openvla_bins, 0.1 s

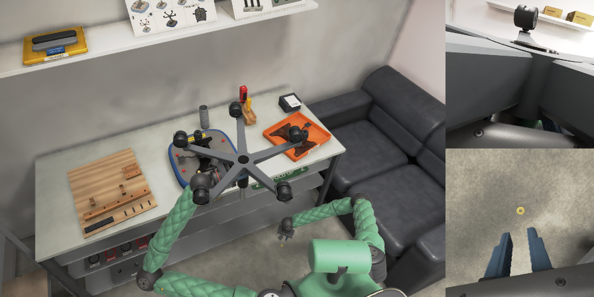R 449 651 2266, 3 68 74, -91 -29 29, 22. L 104 78 1301, 94 -31 16, 34 69 -64, 49. Base. Camera 2251, -3 -67 -74

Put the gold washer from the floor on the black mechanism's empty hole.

127 140 141 128 130 131 51 128 128 128 128 128 128 92 128 128 128
